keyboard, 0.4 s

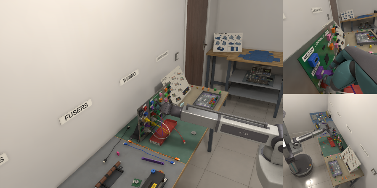R 52 895 1415, -63 62 46, 59 -1 81, 0, tips 17 35 122, 16 60 122, 7 33 70, -8 29 65, -17 31 57. Base. Camera 1964, -3 47 88, 100 6 0

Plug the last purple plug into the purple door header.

> f1 i7 j8 little 0 0 -1
